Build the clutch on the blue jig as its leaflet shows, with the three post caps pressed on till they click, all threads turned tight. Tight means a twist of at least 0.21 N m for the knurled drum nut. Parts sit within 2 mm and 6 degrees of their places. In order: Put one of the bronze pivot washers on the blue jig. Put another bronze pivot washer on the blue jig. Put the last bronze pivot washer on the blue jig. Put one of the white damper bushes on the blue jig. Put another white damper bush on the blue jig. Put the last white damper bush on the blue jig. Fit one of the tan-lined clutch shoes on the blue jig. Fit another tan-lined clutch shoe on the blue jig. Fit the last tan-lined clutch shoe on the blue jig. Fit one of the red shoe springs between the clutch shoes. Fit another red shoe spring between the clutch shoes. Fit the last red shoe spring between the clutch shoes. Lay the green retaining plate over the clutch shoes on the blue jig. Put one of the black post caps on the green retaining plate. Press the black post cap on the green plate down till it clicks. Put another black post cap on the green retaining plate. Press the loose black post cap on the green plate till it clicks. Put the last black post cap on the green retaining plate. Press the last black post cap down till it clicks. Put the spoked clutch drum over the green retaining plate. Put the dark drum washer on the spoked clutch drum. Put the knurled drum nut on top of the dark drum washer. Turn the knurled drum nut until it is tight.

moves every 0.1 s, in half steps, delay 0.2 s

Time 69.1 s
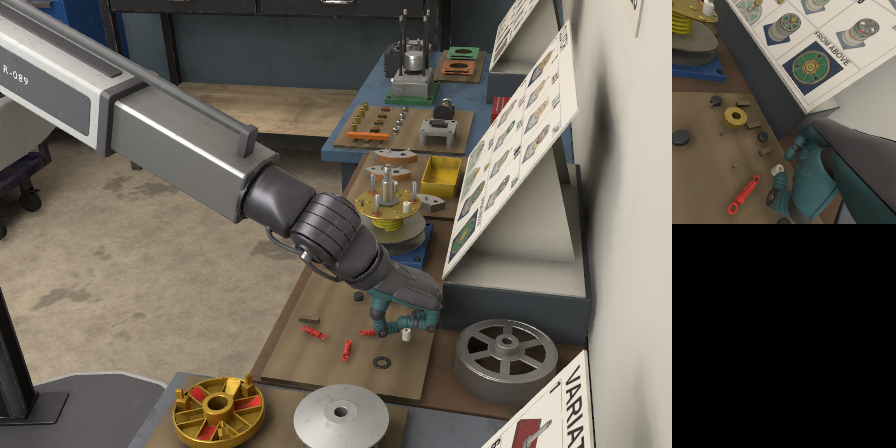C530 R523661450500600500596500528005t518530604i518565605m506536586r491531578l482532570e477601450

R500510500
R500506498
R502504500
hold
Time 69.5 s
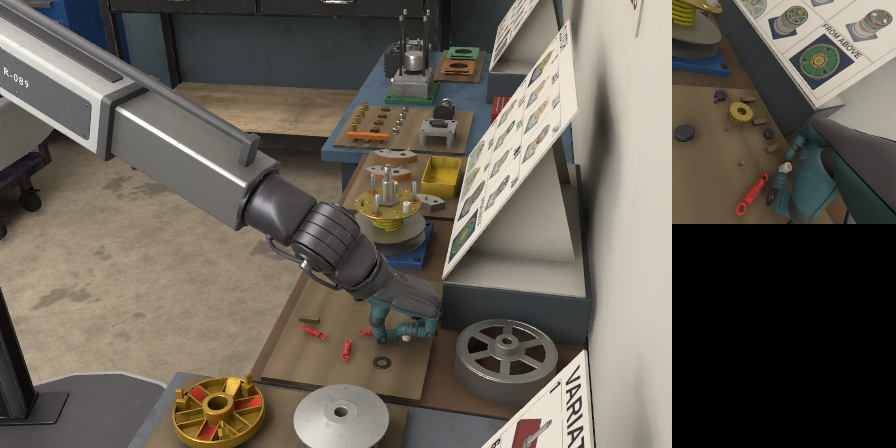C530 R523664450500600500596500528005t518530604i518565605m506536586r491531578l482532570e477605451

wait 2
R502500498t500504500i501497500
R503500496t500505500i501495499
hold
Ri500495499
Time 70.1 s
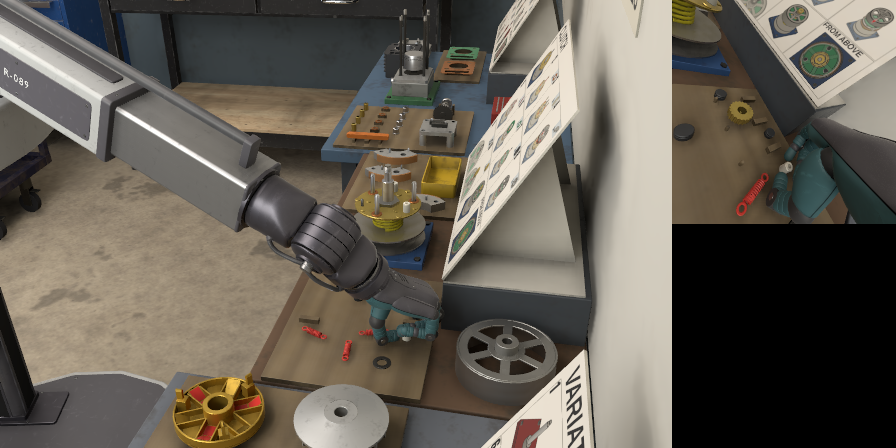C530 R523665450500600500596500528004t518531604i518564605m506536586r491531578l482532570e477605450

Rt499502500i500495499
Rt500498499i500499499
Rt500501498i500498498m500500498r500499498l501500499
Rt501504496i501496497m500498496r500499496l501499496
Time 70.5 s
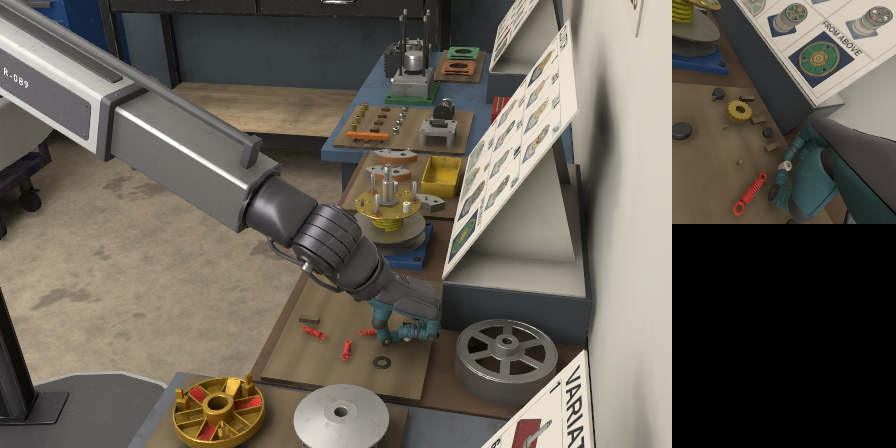C530 R523665450500600500596500528000t518535604i519559604m506536587r491531578l482532570e477605450

Rt501505498m500498496l502499496
R500498500t500505498i501495498m500498496r500499496l502499496
R500488500m500498496r500499496l502500496
R500474502500504500500i501494498m500499496r500499496l501499496
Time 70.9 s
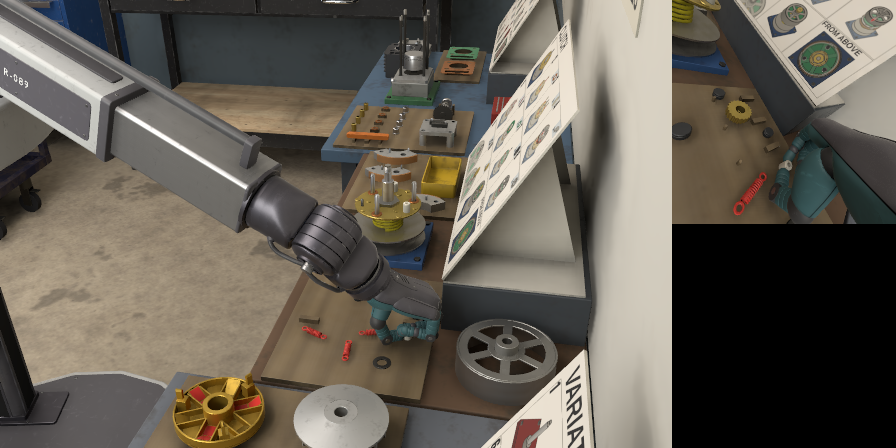C530 R523665450500600500596500528000t518536603i519558603m506535584r491531576l482532567e477605450

R492460515500514500500m500499496r500499496l501499496
R480450535500526500500i501494497m500499496r500499496l500499496
R469448558502546500500m500499496r500499496
R463452577502560500500m501499496r500499496l500500498
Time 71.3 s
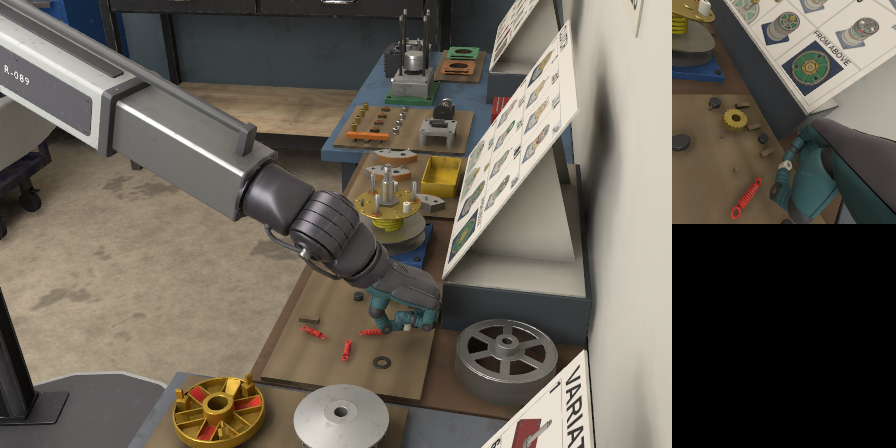C530 R522659451500600500597500523000t518536604i519558604m506533579r492529571l484531562e476600453

R466460585500566500500m501499496r500499496l500501498
R470466584502570502500
R474472582502570502500m500500497r500500497
R478476579500572500500
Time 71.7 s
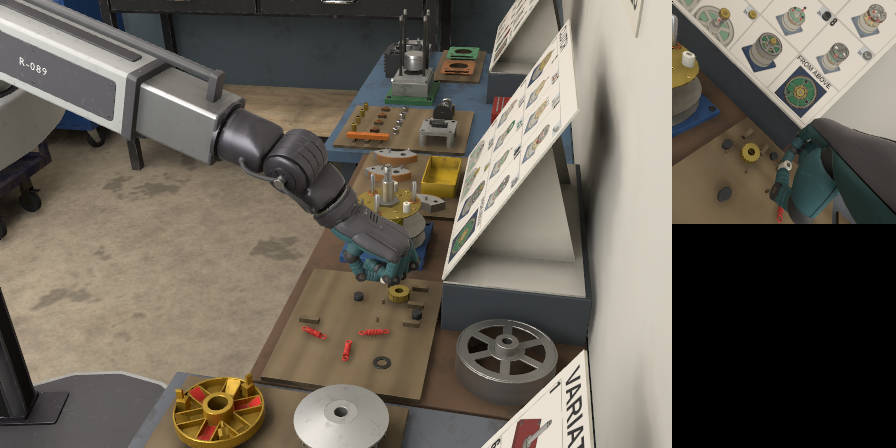C530 R515649466500600500598500482000t518536604i519558604m507532574r492528567l483530558e465590476

R482476583500574500500
R485474587502576500500m500501498r500501498
R489478590502578502500
R494482596500574502500
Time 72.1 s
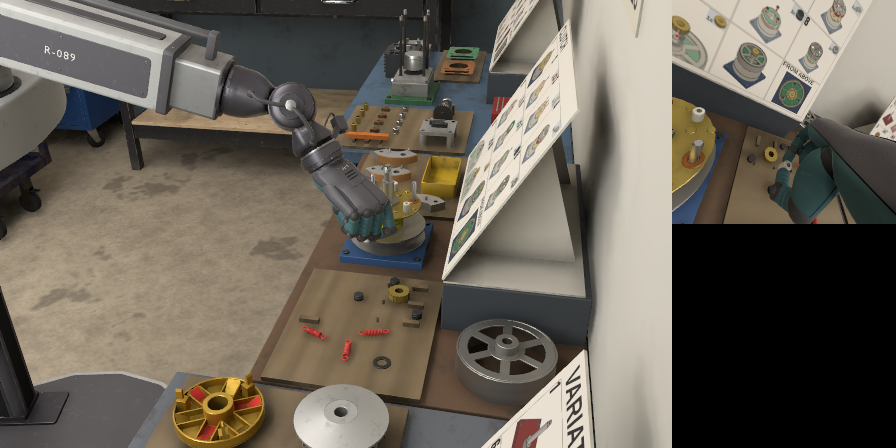C530 R509642484501600500574500433000t518536604i519558604m507532571r492528565l483531557e462585503

R499486593500564502500
R504494582502552504500
R508504564502538504500
R507516541502524504500
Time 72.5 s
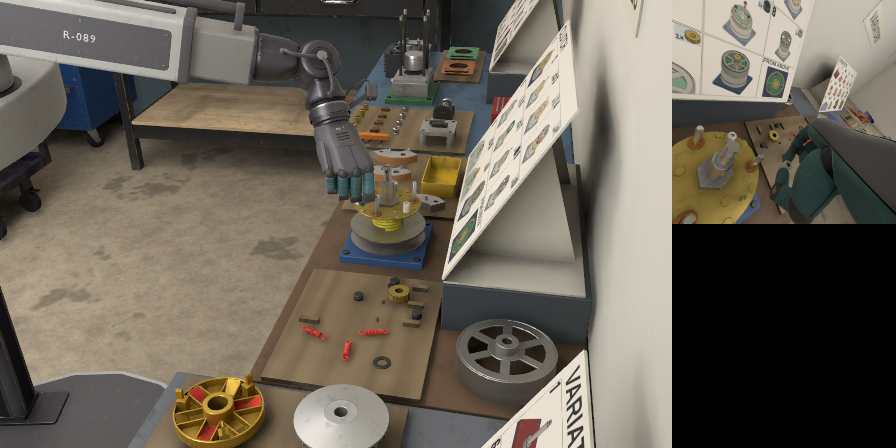C530 R507638502502600499534498406000t518536604i519558604m507533570r492529565l483531557e471582528

R507520521502512504500
R505514507502506502500
R502508500
R500504498
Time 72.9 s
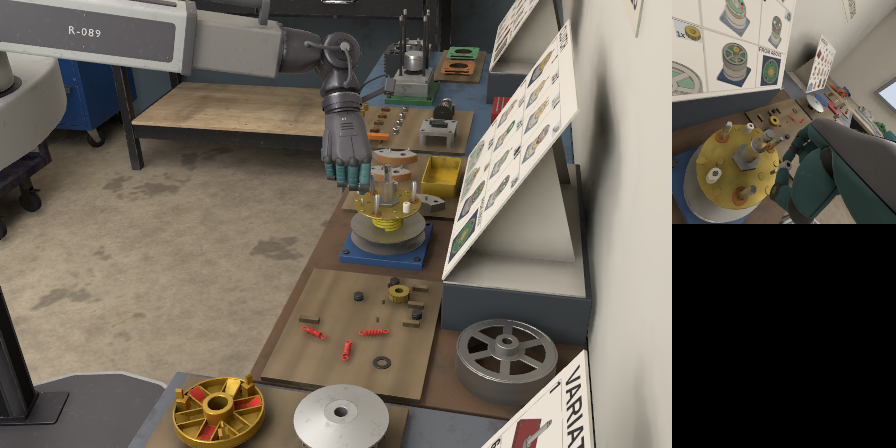C530 R508640515501600499509499400000t518536604i519558604m507533570r492529565l483531557e478583538

hold
hold
hold
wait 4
R502500498
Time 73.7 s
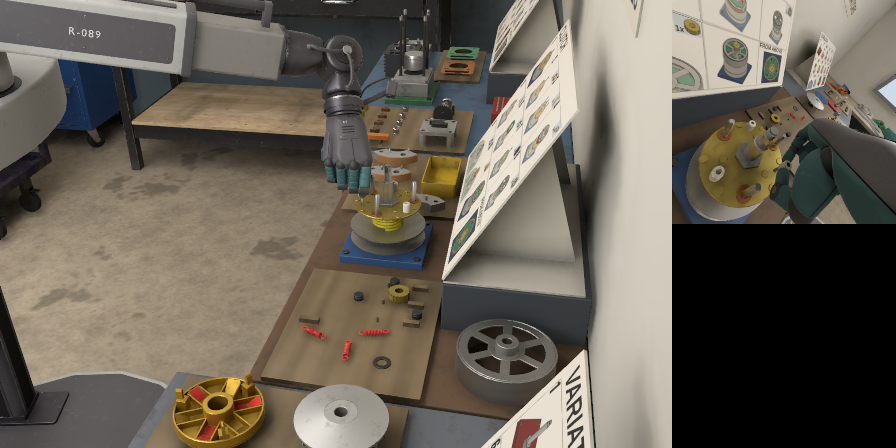C530 R508641515500600500508500400000t518536604i519558604m507533570r492529565l483531557e479584538

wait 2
R502500498
R501502496
R503504494
R503506496
R502508498
R500510498
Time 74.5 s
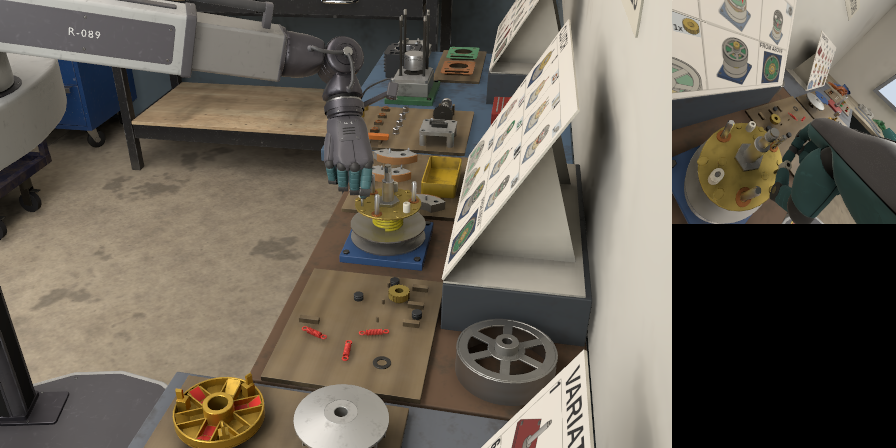C530 R509641514500600500508500400000t518536604i519558604m507533570r492529565l483531557e479584537

R500510498
R502510500
R502500498
hold
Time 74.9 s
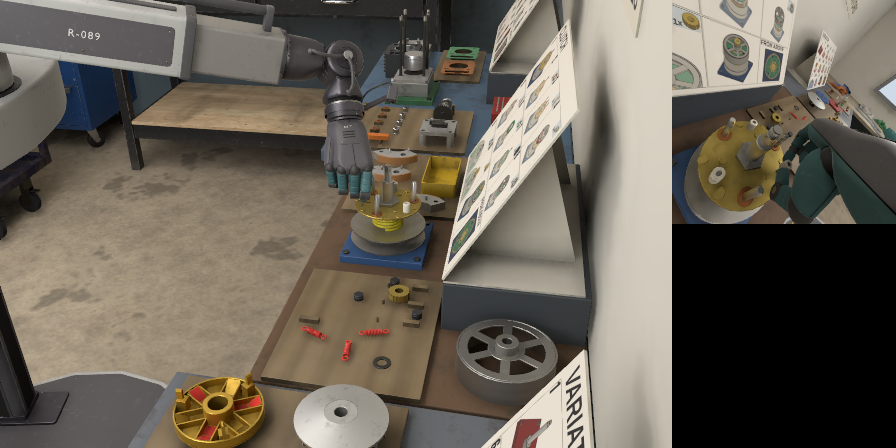C530 R509643514501600500508500400000t518536603i519558604m507533570r492529565l483531557e479586537

hold
hold
hold
R500498500
R500494500
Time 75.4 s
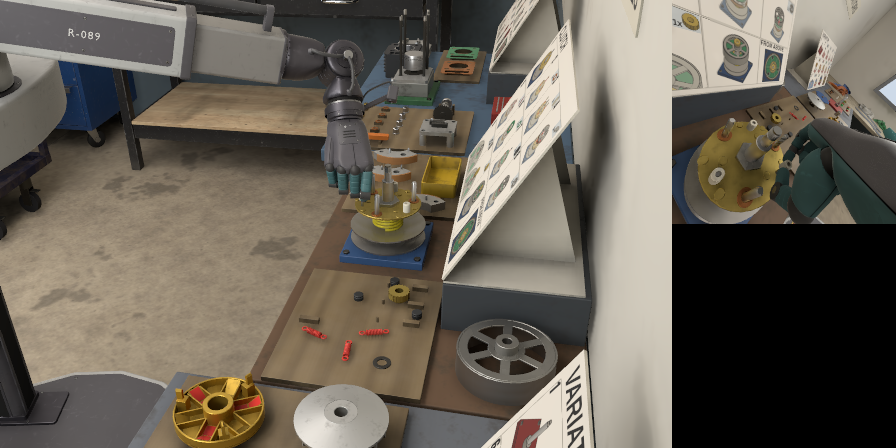C530 R509642514501600500508500400000t518537603i519558604m507533570r492529565l483531557e479586537

R502492498
R502492498
R502494498
hold
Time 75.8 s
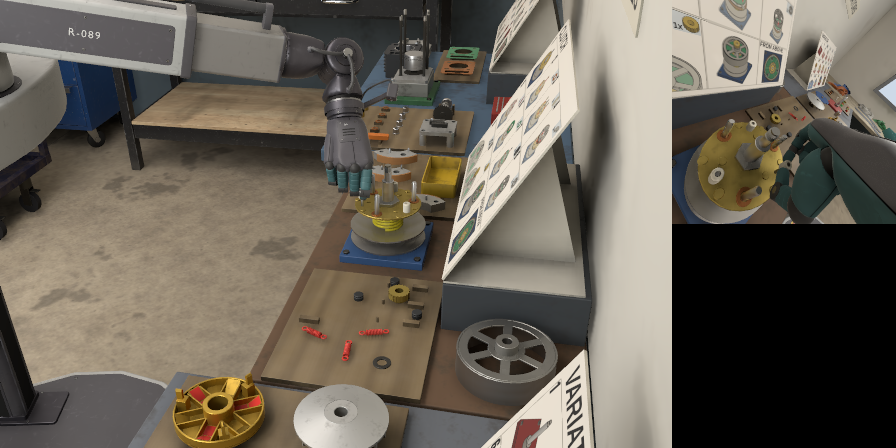C530 R509641514500600500508500400000t518537604i519558604m507533570r492529565l483531557e479585537

hold
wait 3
R500502502
R500506502
R502508500
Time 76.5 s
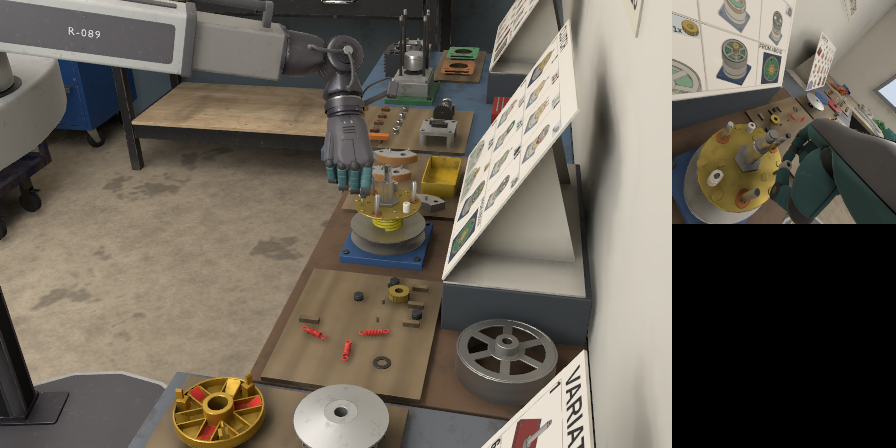C530 R509641514500600500508500400000t518537604i519558604m507533570r492529565l483531557e479584537

R502510498
R502510498
R502510498
R500510498
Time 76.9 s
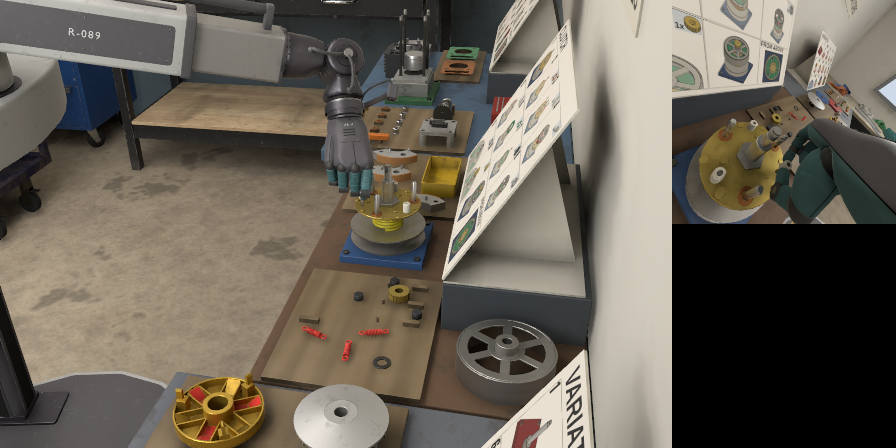C530 R509642515501600500508500400000t518537604i519558604m507533570r492529565l483531557e479585538

R500510498
R502510500
R502508500
hold
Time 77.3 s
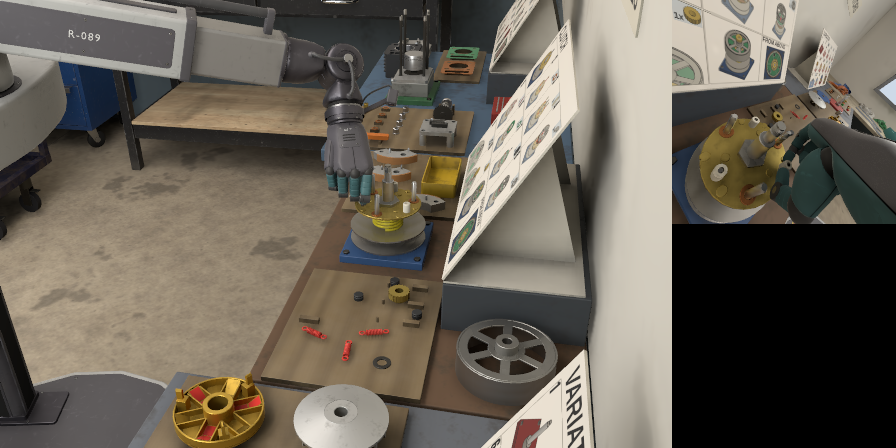C530 R509644515500600500508500400000t518537604i519558604m507533570r492529565l483531557e479587537

hold
R502500498
hold
Rt500502499i500497499
Rt501500500i500500499r500500499
Rt500499500i500501500r500500499
